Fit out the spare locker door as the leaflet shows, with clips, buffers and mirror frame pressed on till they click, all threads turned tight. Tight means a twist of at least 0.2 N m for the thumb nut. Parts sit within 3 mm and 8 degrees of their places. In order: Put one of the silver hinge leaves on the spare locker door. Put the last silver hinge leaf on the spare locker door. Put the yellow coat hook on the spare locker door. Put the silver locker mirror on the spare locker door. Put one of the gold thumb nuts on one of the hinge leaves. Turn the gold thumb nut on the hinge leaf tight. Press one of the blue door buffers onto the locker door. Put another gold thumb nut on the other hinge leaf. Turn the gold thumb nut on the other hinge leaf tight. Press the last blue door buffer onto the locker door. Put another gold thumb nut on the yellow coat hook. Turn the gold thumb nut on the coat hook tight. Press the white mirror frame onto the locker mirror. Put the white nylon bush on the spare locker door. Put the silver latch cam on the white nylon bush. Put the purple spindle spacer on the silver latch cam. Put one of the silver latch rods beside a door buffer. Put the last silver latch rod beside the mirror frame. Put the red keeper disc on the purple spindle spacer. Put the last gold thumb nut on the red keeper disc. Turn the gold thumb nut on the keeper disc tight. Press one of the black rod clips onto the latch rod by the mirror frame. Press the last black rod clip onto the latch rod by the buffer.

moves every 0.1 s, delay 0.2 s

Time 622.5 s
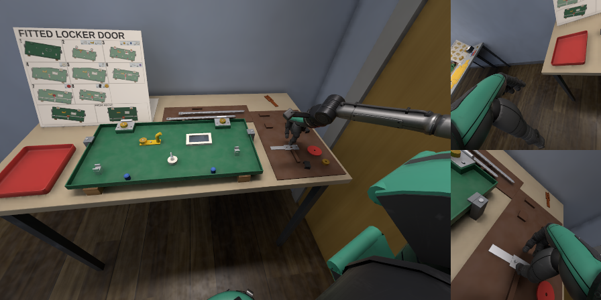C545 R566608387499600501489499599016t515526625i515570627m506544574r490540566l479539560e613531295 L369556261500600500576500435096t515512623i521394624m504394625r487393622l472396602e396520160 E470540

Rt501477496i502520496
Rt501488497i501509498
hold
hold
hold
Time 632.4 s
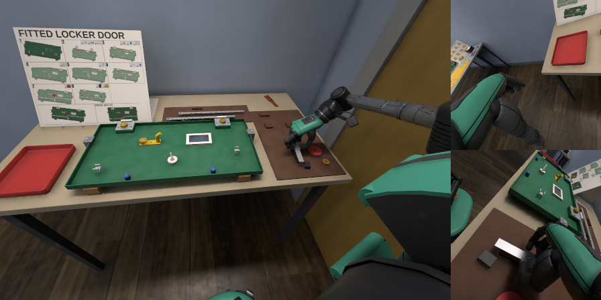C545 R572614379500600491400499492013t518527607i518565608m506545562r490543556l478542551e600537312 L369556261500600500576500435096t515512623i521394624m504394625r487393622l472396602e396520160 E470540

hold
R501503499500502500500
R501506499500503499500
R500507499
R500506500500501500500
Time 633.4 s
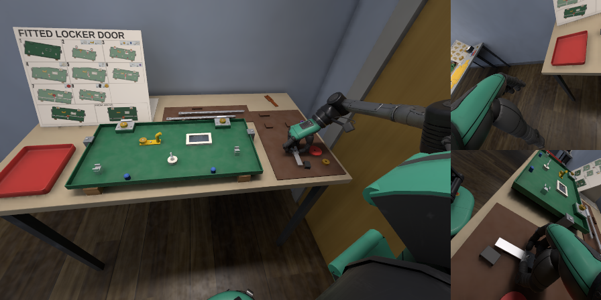C545 R572618379501600490400500493013t518527607i518565608m506545562r490543556l478542551e599537313 L369556261500600500576500435096t515512623i521394624m504394625r487393622l472396602e396520160 E470540

Rt500499500i500501500
Rt500498500
Rt500497500i500502500
Rt499495500i499506500m500499504r500498502l500499501
Rm500499506r500499504l501497503
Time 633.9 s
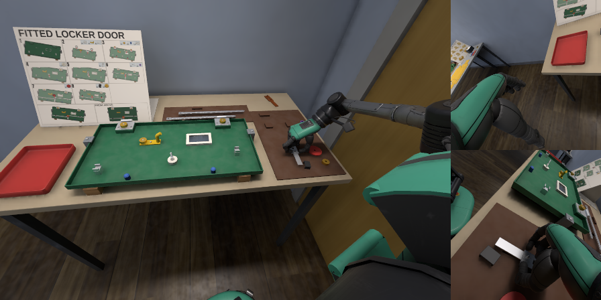C545 R572618379501600490400500493014t518526607i517566608m506545562r490543556l478542551e599537313 L369556261500600500576500435096t515512623i521394624m504394625r487393622l472396602e396520160 E470540

R500500500t499498499m500500506l501498506
Rm500500506r500499506l501499504
Rm500500505r500499505
Rm500499504r500499505l500500502
Rr500500502
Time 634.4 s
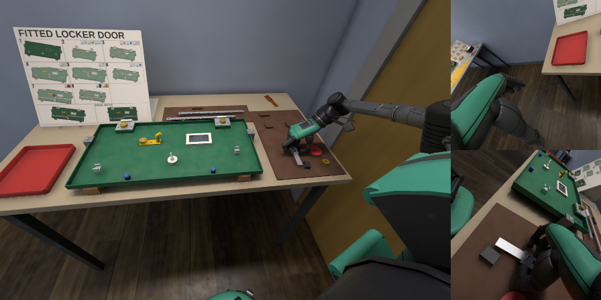C545 R572618379501600490400500493021t516521606i517571608m506544570r490541561l478540556e599537313 L369556261500600500576500435096t515512623i521394624m504394625r487393622l472396602e396520160 E470540

Rr500500501l500500502
R500499500m500500501
R500498500l501500501
R500496500l501500501
R500494500
R500489500
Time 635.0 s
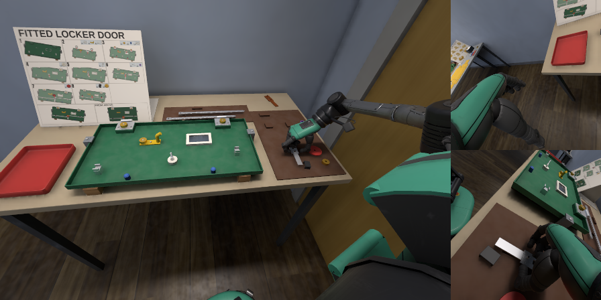C545 R572618379501600490400500493021t516521606i517571608m506543574r490540566l478539559e599537313 L369556261500600500576500435096t515512623i521394624m504394625r487393622l472396602e396520160 E470540

R500484500
R500479500
R500477499
R500485499
hold
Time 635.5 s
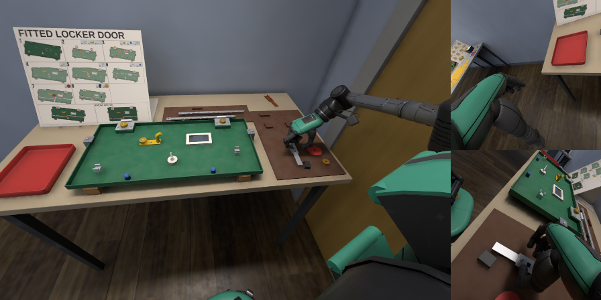C545 R572611379501600491400500493021t516521606i517571608m506543574r490540566l479539559e601535311 L369556261500600500576500435096t515512623i521394624m504394625r487393622l472396602e396520160 E470540

hold
hold
hold
Ri500501500
Rt501499504i500504505m500500504
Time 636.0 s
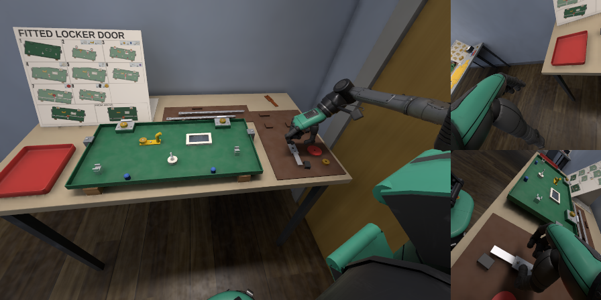C545 R572607378501600490400500493021t516521606i517572608m506543574r490540566l479539559e602535310 L369556261500600500576500435096t515512623i521394624m504394625r487393622l472396602e396520160 E470540

Rt501490513i501514514m499505522
Rt501478517i503525516m498529544
Rt500471511i505526509m498554543
Rt500478503i506517501m500554524
Rt498489499m502531504
Rt498496499m502514499
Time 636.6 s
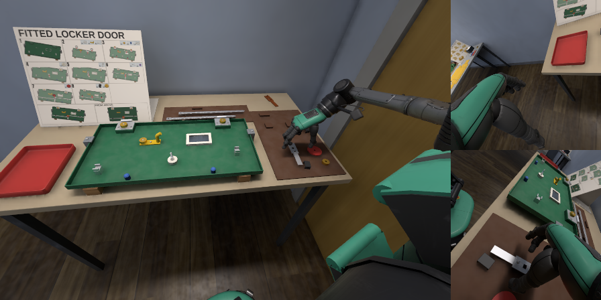C545 R572607378501600490400500493083t517495624i520603625m504584625r490540566l479539559e602535310 L369556261500600500576500435096t515512623i521394624m504394625r487393622l472396602e396520160 E470540

hold
hold
hold
Rt500511501i500494501m500493500
Rt500516501i500489501m500488500
Rt500515501i501489500m500487500
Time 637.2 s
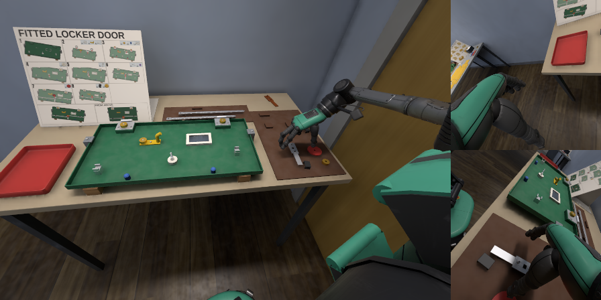C545 R572607378501600490400500493096t515488623i523606624m506606625r490540566l479539559e602535310 L369556261500600500576500435096t515512623i521394624m504394625r487393622l472396602e396520160 E470540

Rt499513500i501493499m500488500
Rt499514500i500492499m500488500
Rt500513500i500489500m500488500
Rt500505500i500488500m500488500
Rt500502500i500489500m500495500
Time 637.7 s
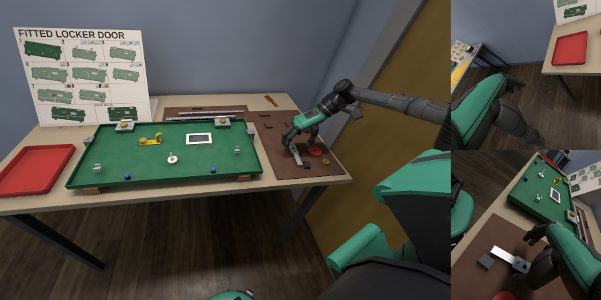C545 R572607378501600490400500493063t515511624i524590625m506587625r490540566l479539559e602535310 L369556261500600500576500435096t515512623i521394624m504394625r487393622l472396602e396520160 E470540

Rt500502500i500495500m500495500
Ri500496500
Rt500503500
Rt500501500
Rt500505499i500497499m500497499
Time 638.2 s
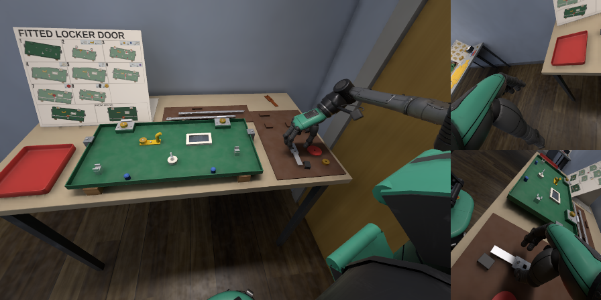C545 R572607378501600490400500493042t515518624i524576625m506575625r490540566l479539559e602535310 L369556261500600500576500435096t515512623i521394624m504394625r487393622l472396602e396520160 E470540

Rt501500500i500501500m501500500
Rt500499500i500501500m500501500
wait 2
R500504505503500500500
R501509509506501501500
R501514509507501501500
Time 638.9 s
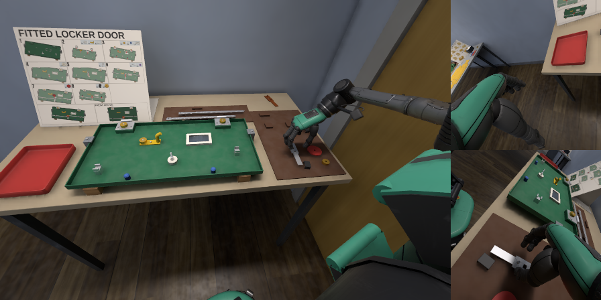C545 R572607379501600491400500493040t515520624i524574625m506575625r490540566l479539559e602535310 L369556261500600500576500435096t515512623i521394624m504394625r487393622l472396602e396520160 E470540

R500516507506501500500
R500515504504500500500
R500512502
R500506500
hold
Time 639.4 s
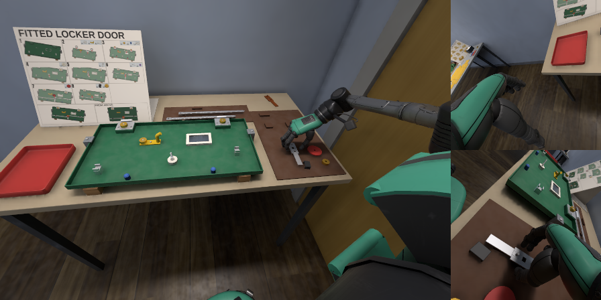C545 R572615383500600500400500494040t515520624i524574625m506575625r490540566l479539559e601536311 L369556261500600500576500435096t515512623i521394624m504394625r487393622l472396602e396520160 E470540

hold
R500500500
R500500500t500502500i500498500m500498500
Rt500505500i500495500m500496500
Rm500496500
Rt500504500i500496500m500496500
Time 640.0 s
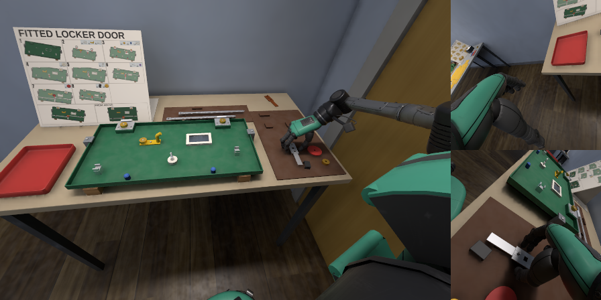C545 R572616383500600501400500494038t515521624i524573625m506574625r490540566l479539559e601537311 L369556261500600500576500435096t515512623i521394624m504394625r487393622l472396602e396520160 E470540

Rt500503500i500496500m500496500
Rt500503500i500496500m500496500
Rt500504500i500495500m500496500
Rt500499500i500501500m500496500
Rt500503499i500498499m500499499
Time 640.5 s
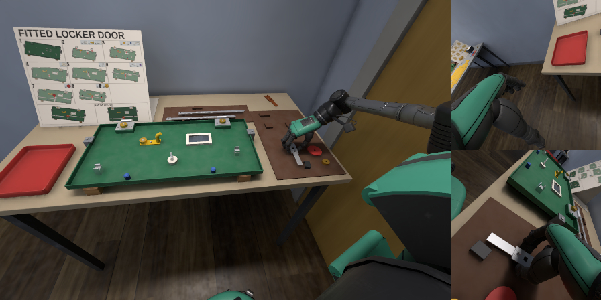C545 R572616383500600501400500494026t515526624i524567625m506567625r490540566l479539559e601537311 L369556261500600500576500435096t515512623i521394624m504394625r487393622l472396602e396520160 E470540

Rt501513497i499494498m500496498r500500498l500500499
Rt502522494i499490498m500493497r500500497l500500497
Rt502522493i498489497m500491497r500500497
Rt502522493i498488497m500490497r500500497l501500498
Rm499489496r500500497l501501498
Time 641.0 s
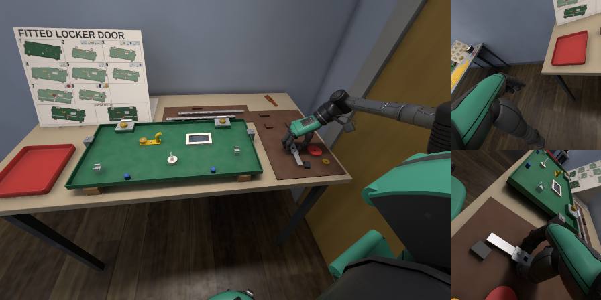C545 R572616383500600501400500494023t515528624i524566625m506566625r490540563l479540557e601537311 L369556261500600500576500435096t515512623i521394624m504394625r487393622l472396602e396520160 E470540

Rr500500497l501501498
Rr500500497l500500498
Rm500490496r500501497l500500498
R500498500
R500491500l500501498
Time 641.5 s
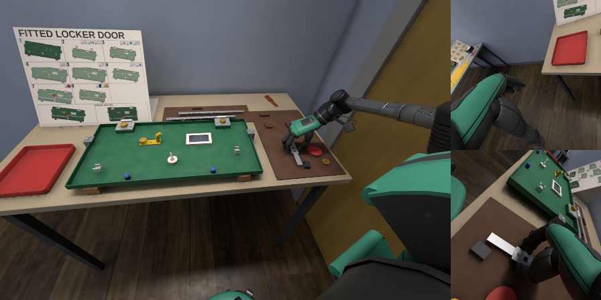C545 R572616383500600501400500494022t515528624i523566625m506566625r490540559l479540554e601537311 L369556261500600500576500435096t515512623i521394624m504394625r487393622l472396602e396520160 E470540

R500481500r499501498
R500468500
R499458500
R495452499r500502499l500501499
R488453497499499501500
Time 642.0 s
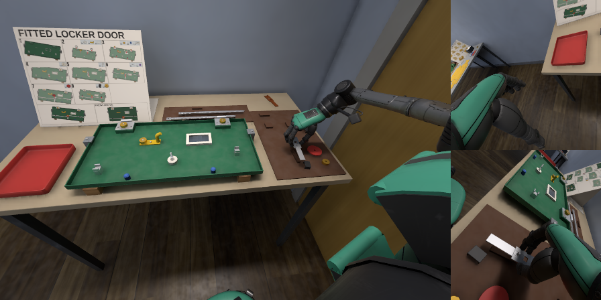C545 R572606383500600501400500494022t515528624i523566625m506566625r490542556l478541551e603535309 L369556261500600500576500435096t515512623i521394624m504394625r487393622l472396602e396520160 E470540

R473465493
R459480490499499500500
R451491488500498500500
R449497488
R449499487
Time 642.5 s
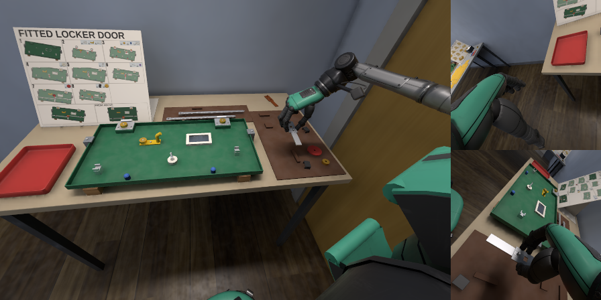C545 R558588379500600500400500493022t515528624i523566625m506566625r490543555l478542551e606532306 L369556261500600500576500435096t515512623i521394624m504394625r487393622l472396602e396520160 E470540

R449500487499499501500
R449500487e491497512
R449500487500499501500
R449498487
R449500487500499501500
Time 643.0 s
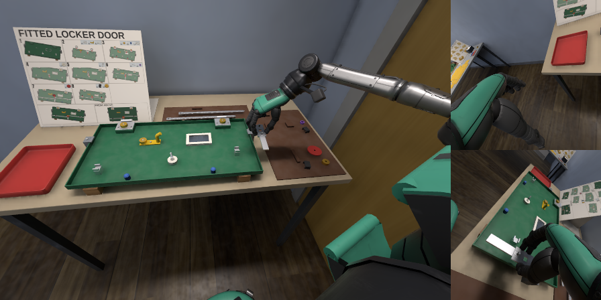C545 R531588373499600500400499491022t515528624i523566625m506566625r490543556l478542551e602531310 L369556261500600500576500435096t515512623i521394624m504394625r487393622l472396602e396520160 E470540

R449499487500498501500
R450500487
R450500487e476497518
R449499487500499501500
R449498488
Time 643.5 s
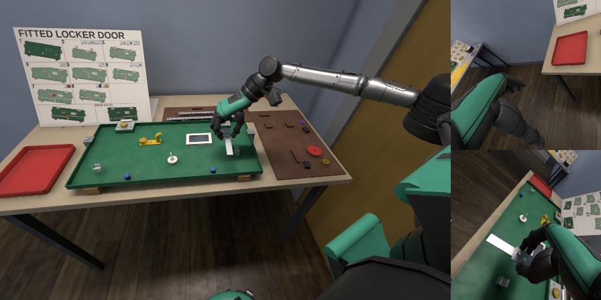C545 R503588365499600499401498488022t515528624i523566625m506566625r490543556l478542551e593531318 L369556261500600500576500435096t515512623i521394624m504394625r487393622l472396602e396520160 E470540

R450500487500499501500
R450500487
R451501487501499501500e463497515
R455508489501499501500e465498512
R462516491
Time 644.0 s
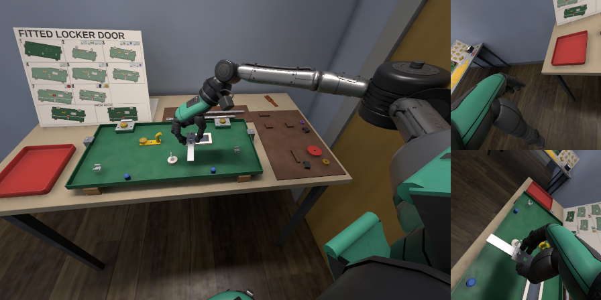C545 R475588358498600499401498487022t515528624i523566625m506566625r490543556l478542551e576531328 L369557261500600500576500435096t515512623i521394624m504394625r487393622l472396602e396520160 E470540

R478522494500499500500
R493521498
R500514500
hold
hold
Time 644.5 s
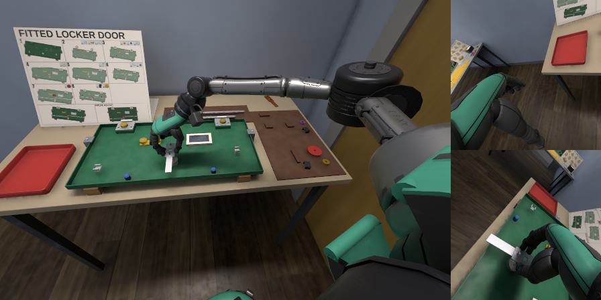C545 R462597355498600499401498485022t515528624i523566625m506566625r490543556l478542551e563533332 L369557261500600500576500435096t515512623i521394624m504394625r487393622l472396602e396520160 E470540

hold
R501503501497500500500
R501508502493499500500
R500510501
R500509500498500500500
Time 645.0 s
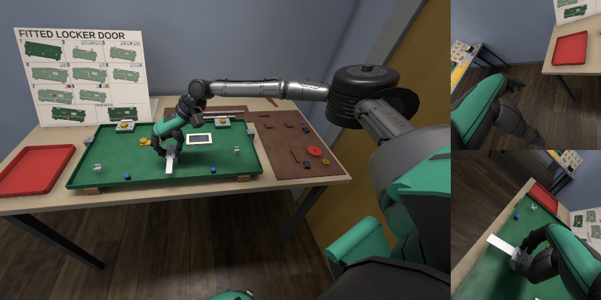C545 R462599355498600496401497485022t515528624i523566625m506566625r490543556l478542551e563534332 L369557261500600500576500435096t515512623i521394624m504394625r487393622l472396602e396520160 E470540

R500507499
R500506499
R500504500
R500503500
R500503500
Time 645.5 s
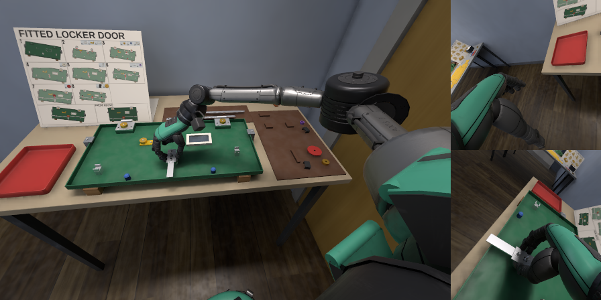C545 R462603355498600493401497485022t515528624i523566625m506566625r490543556l478542551e561538332 L369557261500600500576500435096t515512623i521394624m504394625r487393622l472396602e396520160 E470540

R500503500
hold
hold
hold
R501501500
R501503500
